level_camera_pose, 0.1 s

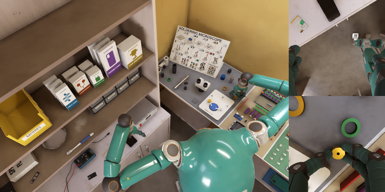R 558 1329 817, -1 100 0, 100 1 -10, 15, tips 0 -16 146, 12 16 147, -12 17 147. L -178 1146 451, 0 100 0, 98 0 19, 126, tips 0 75 145, 12 -74 147, -12 -74 147. Base. Camera 1350, -8 84 54, 100 9 0
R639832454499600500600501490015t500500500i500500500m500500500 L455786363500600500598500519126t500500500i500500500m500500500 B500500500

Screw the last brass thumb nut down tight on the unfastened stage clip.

R638827453499600500600501492000t500512496i500492497m500490497
